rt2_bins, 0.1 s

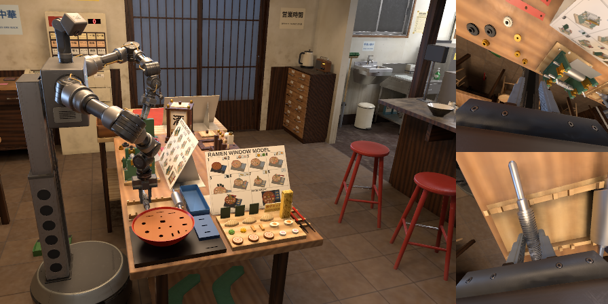R 355 -384 57, 0 0 -100, 100 0 0, 27. L 425 218 283, -32 -10 -94, 28 -96 0, 30. Base. Camera 215 -1938 941, 30 87 -38, 95 -31 4

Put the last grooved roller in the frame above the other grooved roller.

0 126 137 140 129 131 129 252 128 128 128 128 128 128 185 128 128 128
